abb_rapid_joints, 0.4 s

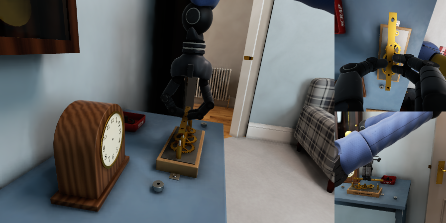R joints 120 34 -115 126 -70 15 -15, 610 -124 105, 1 0 -100, -97 -25 -1, 8, tips 0 -17 159, 15 14 160, -15 14 161. Torso joints 540. Base. Camera 443 402 299, 38 -87 -32, -91 -42 7
MoveAbsJ [120.4,33.6,-115.3,126.1,-69.5,14.8,-14.9], vmax, fine, tool0;
g_MoveTo 8.5;
Set_thumb [0.0,-17.1,159.2];
Set_index [15.2,13.9,160.4];
Set_middle [-15.2,13.8,160.7];
Set_torso [540.0];
Set_base [0.0,0.0,0.0];

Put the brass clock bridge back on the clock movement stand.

MoveAbsJ [119.3,31.8,-114.5,126.8,-68.7,14.6,-8.2], vmax, fine, tool0;
g_MoveTo 0.0;
Set_thumb [0.0,-11.1,155.9];
Set_index [15.2,9.2,158.1];
Set_middle [-15.2,8.9,158.4];
Set_base [0.0,0.1,0.0];
